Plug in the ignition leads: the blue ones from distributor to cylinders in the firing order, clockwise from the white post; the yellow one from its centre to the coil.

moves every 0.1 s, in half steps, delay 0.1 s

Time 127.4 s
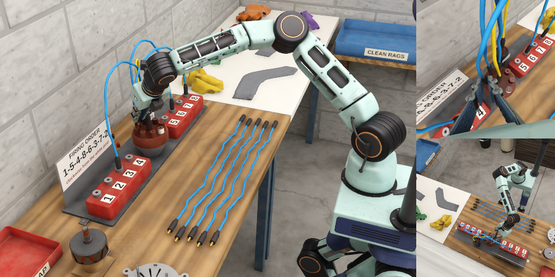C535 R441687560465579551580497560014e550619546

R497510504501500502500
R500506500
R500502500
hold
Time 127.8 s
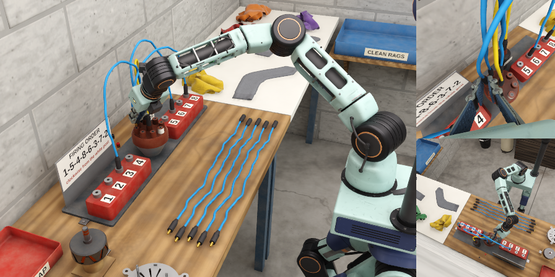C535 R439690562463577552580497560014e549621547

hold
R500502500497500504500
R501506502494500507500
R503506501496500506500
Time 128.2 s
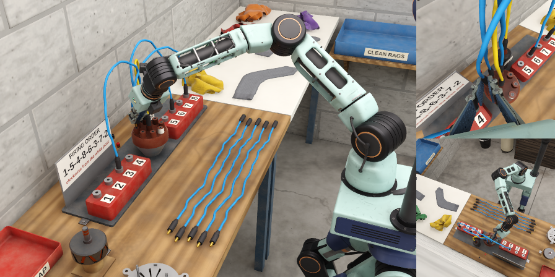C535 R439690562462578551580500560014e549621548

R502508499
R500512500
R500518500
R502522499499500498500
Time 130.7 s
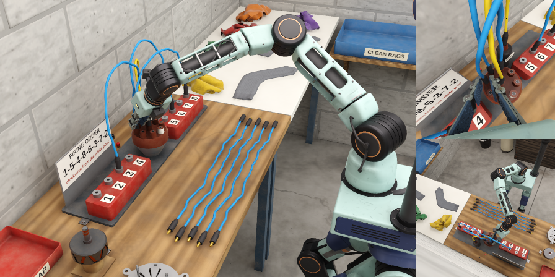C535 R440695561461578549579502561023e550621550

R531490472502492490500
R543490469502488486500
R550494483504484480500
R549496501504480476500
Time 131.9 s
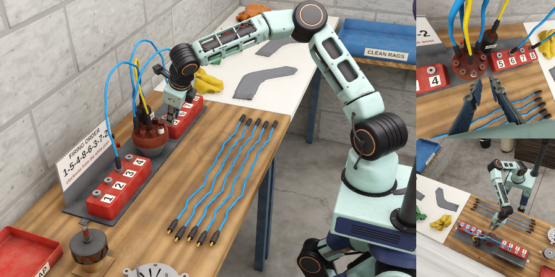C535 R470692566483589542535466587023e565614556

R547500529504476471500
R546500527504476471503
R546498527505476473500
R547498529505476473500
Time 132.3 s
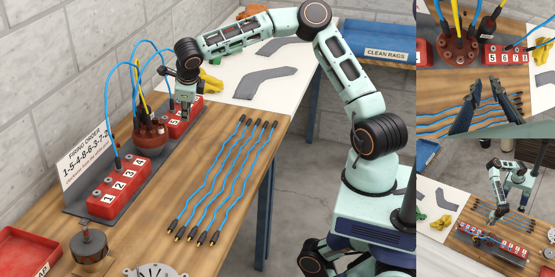C535 R480692573494590543511458590026e569614559

R548500526504476471500
R546500527504478471500
R547502529504478471500
R545506530503476474500
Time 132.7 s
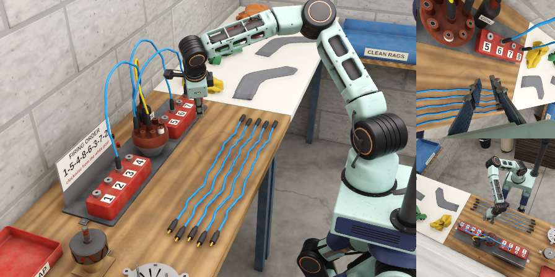C535 R489692578504589545488456589026e571614560

R546512536503476474500
R543516539504476471500
R541520540504476471500
R541522540504476471500
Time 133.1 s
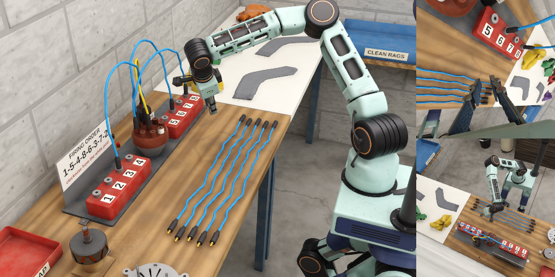C535 R500696587515586549460460582026e574615562

R543522539505476473500
R541524540505476473500
R542522542505478473500
R541522540502478472500
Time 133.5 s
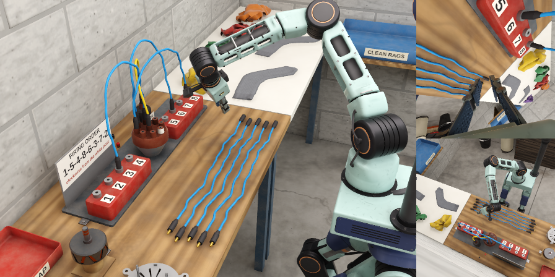C535 R508700595521581555441466573026e576616564

R541522540502476472500
R541522540505476473500
R542522542505476473500
R541524540504476471500
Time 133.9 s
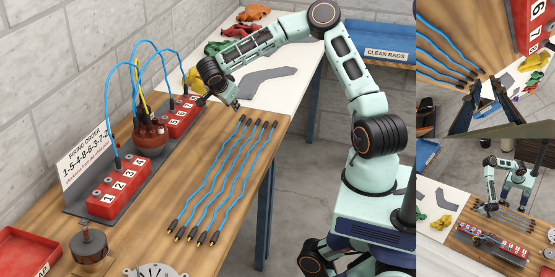C535 R519705605528573562421481558026e578618567

R538524538503476474500
R533526533504478476500
R525530524504482480500
R514534516501486484500
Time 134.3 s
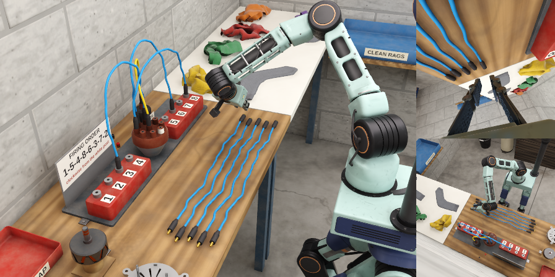C535 R526711612530566569410495544026e579620569

R508528507501490488500
R503518501502494495500
R499510498
hold
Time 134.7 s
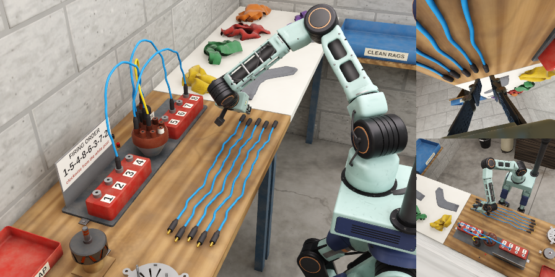C535 R527716612530564571408499539026e578622570

R500500500
hold
R500500500500500500497
R496510506
R493522512
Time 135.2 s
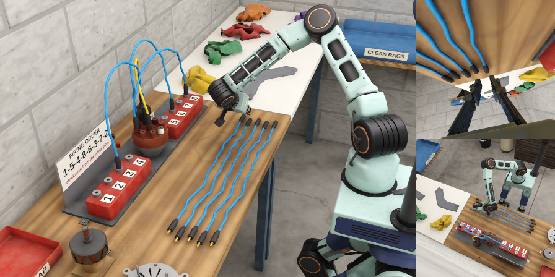C535 R526717613530564571408499539023e578623570

R492526515
R493526514500498500500
R497528508
R499530503
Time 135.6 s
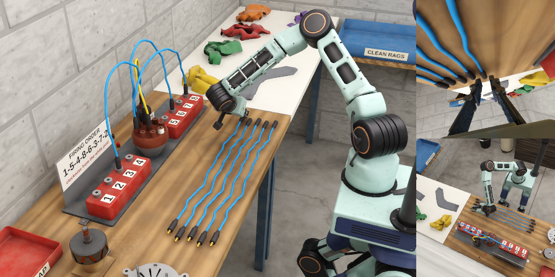C535 R525722616530564571408500539023e576626572

R500522500
R500510500
R500504500
hold
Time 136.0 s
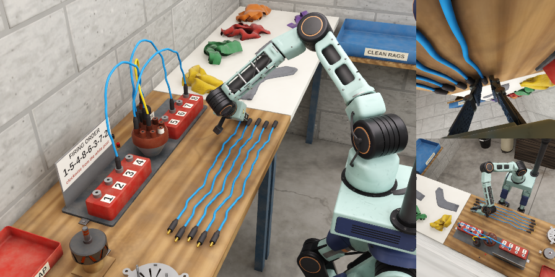C535 R525725616529564571408499539023e575629573

R500504500498500501490
R500504500498500501490
R500504500498500501490
R498504501500500500483
hold
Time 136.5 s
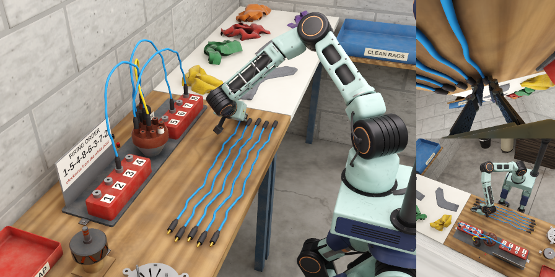C535 R525725616530564571408500539014e575629573

hold
hold
hold
R498494501497502504500
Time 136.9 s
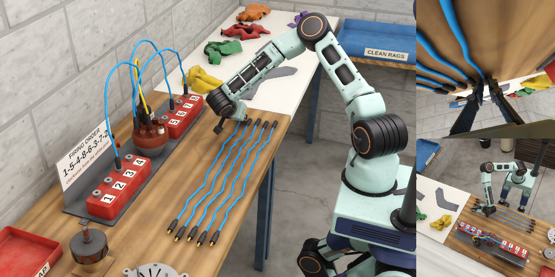C535 R525725616530564571408500539013e575629573

R497484499495506509500
R500464500494512516500
R501452497491518522500
R495450498488520526500e537464489
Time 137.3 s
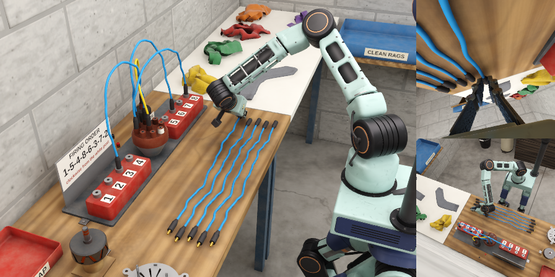C535 R525720616528569567411493545013e578626573

R488458499488522526500
R480470500489522527500
R475480503489522527500
R473486504489522527500
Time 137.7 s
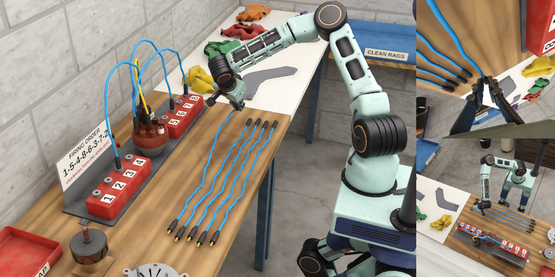C535 R522712615523580556422481560013e585621572

R470488503489522527500
R470488503489520529500
R470488503489520529500
R470488503487522528500
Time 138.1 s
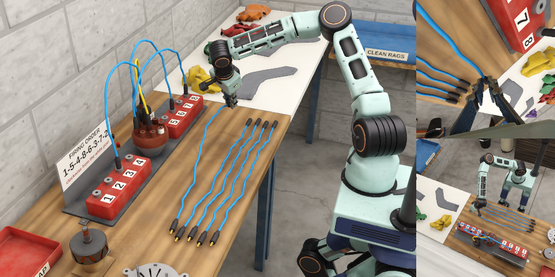C535 R516709616513588546438471573013e588622573

R470488503487522528500
R470486503489520527500
R470486503489520527500
R470486503489522529500
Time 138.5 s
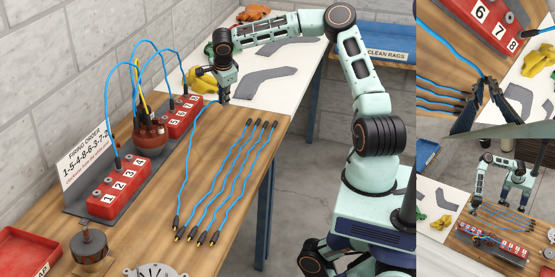C535 R509706617501593536458468585013e592623575

R470488501488522530500
R470488503487522528500
R470488503487522528500
R470486503489522529500
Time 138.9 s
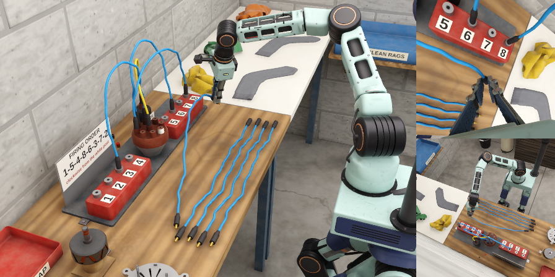C535 R502703618484595528483470594013e597625577

R470486503489520529500
R470486503489520527500
R470486503487522528500
R470486503487522528500
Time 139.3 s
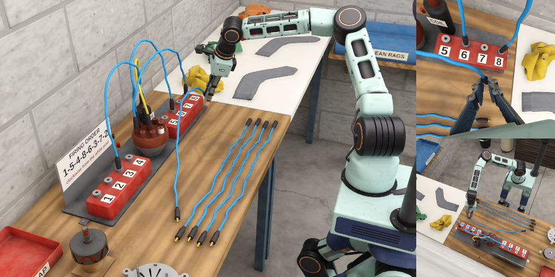C535 R496701618470592524502475597013e600627578

R470486503489522527500
R470486503489522529500
R469486504489520529500
R464488508489520527500
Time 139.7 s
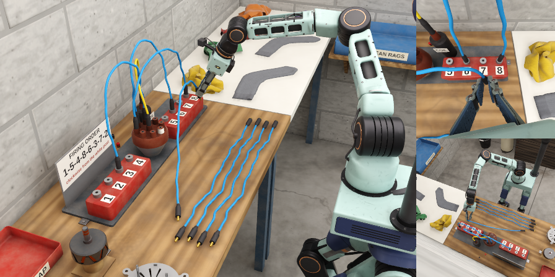C535 R489697619455586523522486596013e604628579

R455492512490518525500
R444500518491516522500
R440506522492512517500
R452512520496508511500
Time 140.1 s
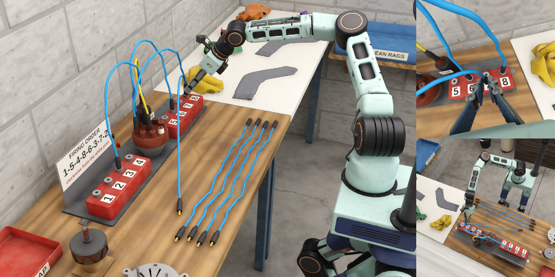C535 R479697622443579523536499593013e603631581

R467514514499506507500
R484512508
R496510502
R500506500
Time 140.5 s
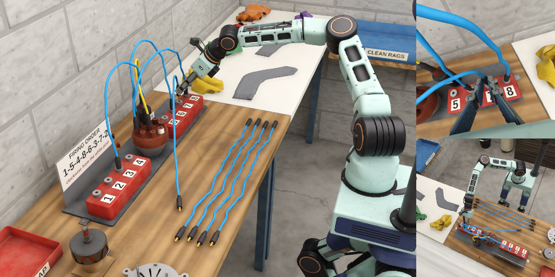C535 R472699625441577524539501592013e597635582

R500502500498500501500
hold
hold
hold
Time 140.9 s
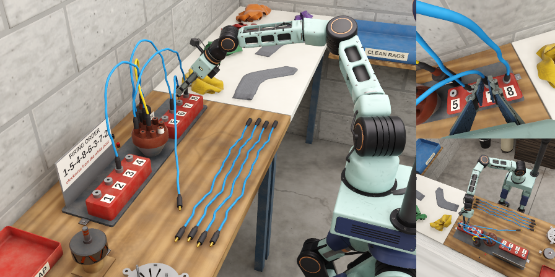C535 R472700625440577524539502592013e597636583

hold
hold
R502506499e504508505
R502514499
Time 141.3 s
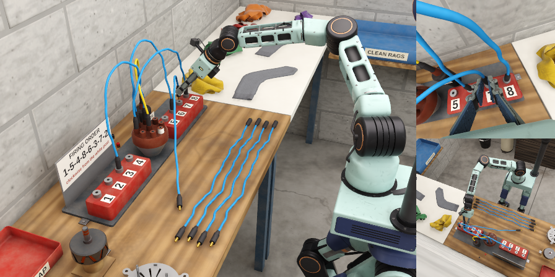C535 R473700625440577524539502592013e597636583

R501518502
R500516500
R502520499
R501528497496500497500
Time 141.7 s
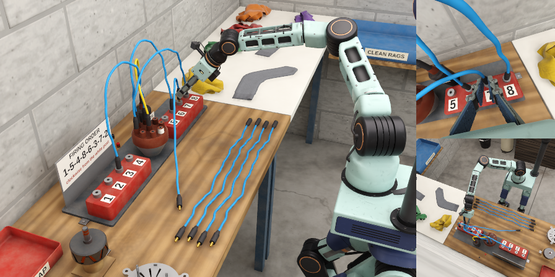C535 R473703625440576524539501592013e598638584

R501538497495500494500
R501542497494500492500
R503554496494500492500
R503562496493500490500
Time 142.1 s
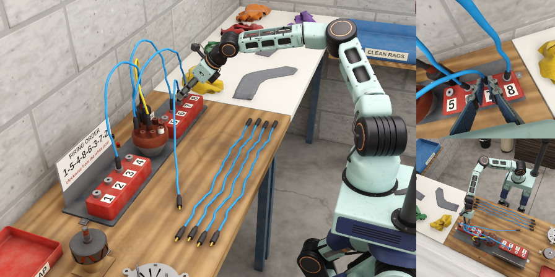C535 R473705625440577524539502592013e597638584

R503556496
R503554496
R501542497493500490500
R501528497495500494500
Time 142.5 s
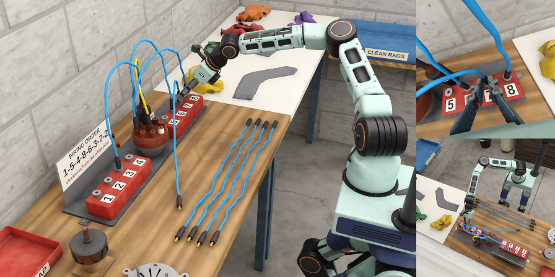C535 R473706625440576524539502592013e597639584

R499514498498500496500
R499502498499500498500
R499498498
hold
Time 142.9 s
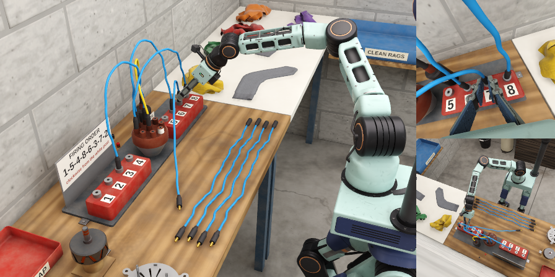C535 R473706625440576524539502592013e597638584

hold
R499498498500500500510
hold
hold
hold
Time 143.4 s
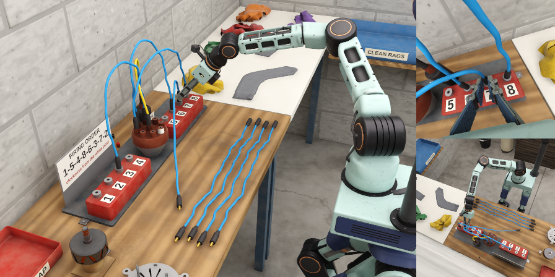C535 R473706625440576525540501592014e597638583

R500500500
hold
R508500498
R521496492497500499500
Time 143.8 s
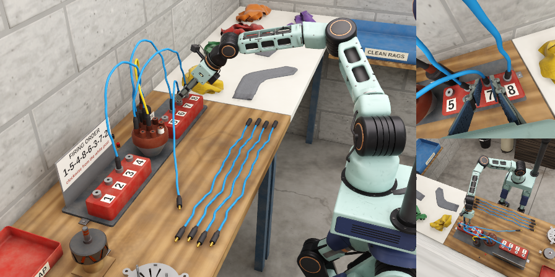C535 R472705625440576524539502592024e597638584

R534492482494502496500
R545490468489506492500
R539488451485510487500
R524490438480514485500
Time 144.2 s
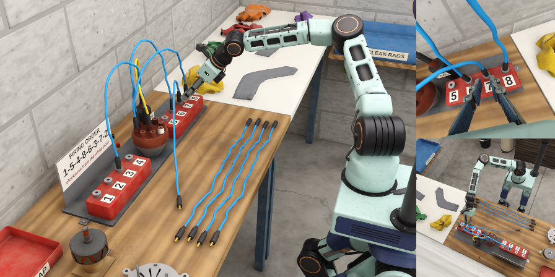C535 R480703619444580522543505590024e603632581

R511494429475516481503
R503496426473516480500
R496496427473516480504
R496496427473516480500
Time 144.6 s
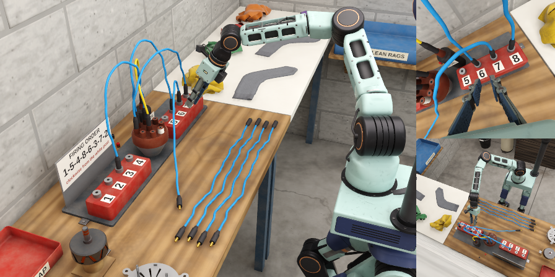C535 R483702606455588514553514584027e598627579

R495496423473516480500
R497496424473518480500
R498496426473518480503
R497496424473516480500e457510494
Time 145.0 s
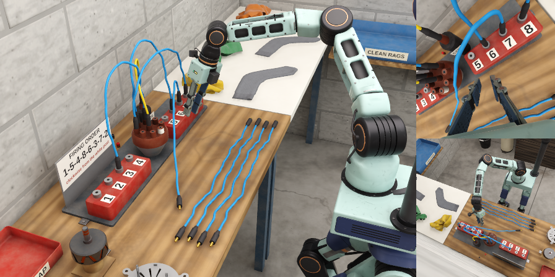C535 R482701589470595500566521572028e588626576

R495496423473516480500e457514494
R495496425474518482500
R495496425474518481503
R494500421473516480500
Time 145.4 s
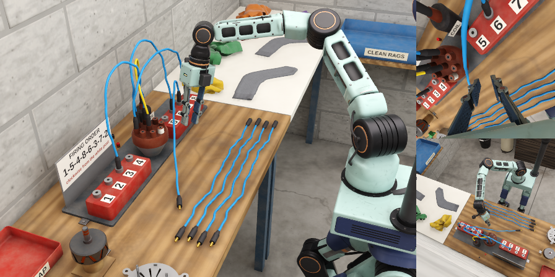C535 R481700573483597483578524558031e579627574

R490508418473516480500
R487514416474516482500
R486516414474516481500
R485518412473518480500
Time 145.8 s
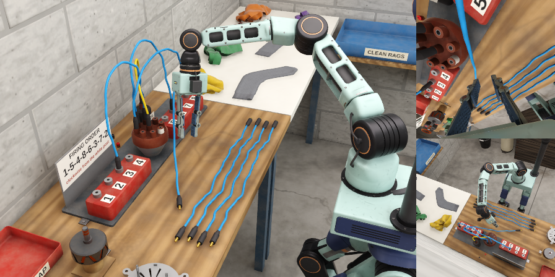C535 R478702553495593463589522541034e568633572

R483518413474518482500
R484518415474516482500
R483518413472518482500
R483518413474518482500
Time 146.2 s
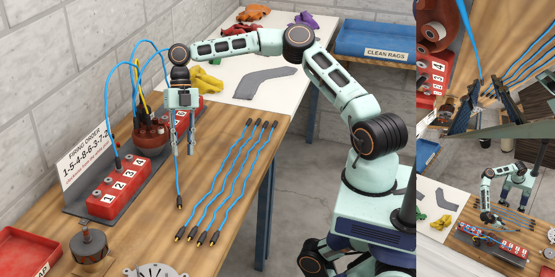C535 R475706533502584445596514525034e559640571

R485518416474516481500
R486520423474516483500
R488526437477514484500
R491530458483512488500
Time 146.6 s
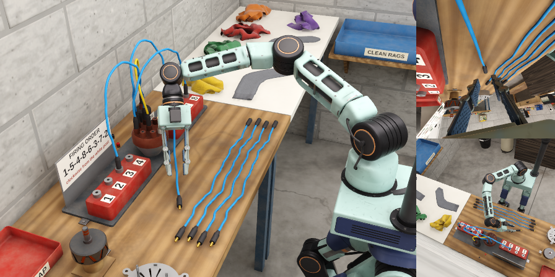C535 R471710516505571430599505511034e553648570

R493530477488508493500e491522500
R498524492492504497500e497508499
R500514500497502499500
hold
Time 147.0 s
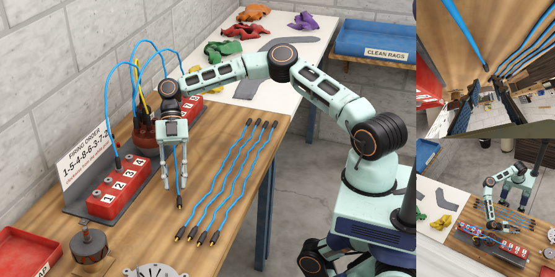C535 R470716511505565424600500506034e552652570

hold
R500500500
hold
R503506496500500500496
R507516492
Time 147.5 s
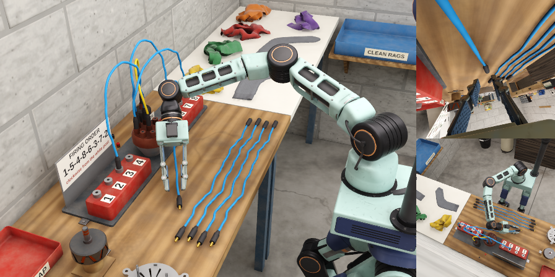C535 R470717511504565424600500506033e552652570

R510524489500498500494
R512526488
R508528489
R505530496
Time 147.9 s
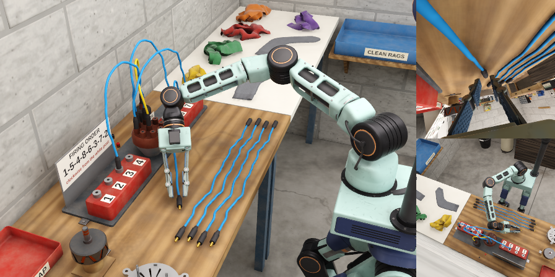C535 R472721508505565424600500507027e552653570

R502526499
R500516500
hold
R500506500
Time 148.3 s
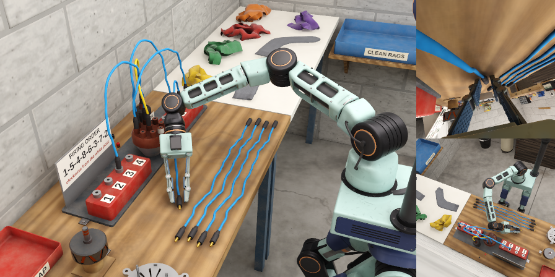C535 R473726508505564424600500507027e552656571

R500506500500500500490
R500506500500500500490
R498506501502500499475
hold
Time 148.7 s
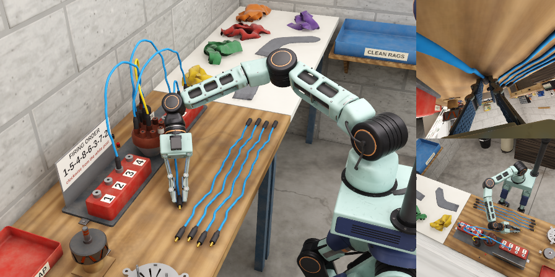C535 R473726508505564423600500507017e552656571

hold
hold
hold
hold
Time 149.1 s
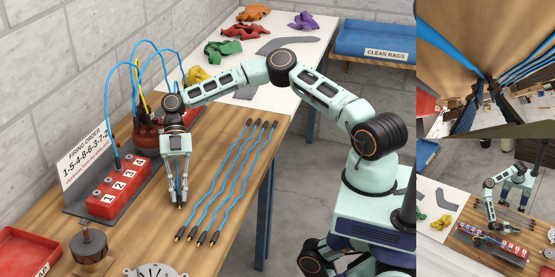C535 R473726508505564424600500507014e552656571

hold
hold
R501494502504498503500
R501482502509494505500
R500460500514490511500
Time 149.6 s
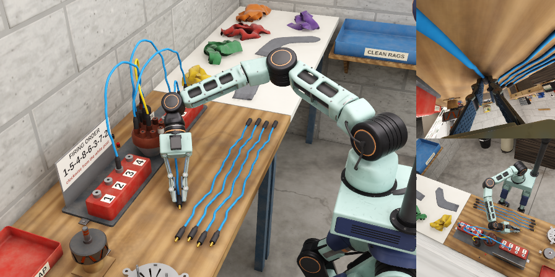C535 R473725508505566425600501508014e552655571

R499446503519488517500
R499444516523486520500
R497452530525484519500
R495462542525482519500
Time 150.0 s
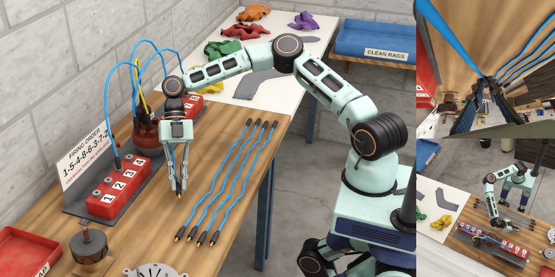C535 R472714511503577436598512518014e554643569

R495472551525484521500
R495476555525484521500
R496476557527484520500
R497478555527484520500
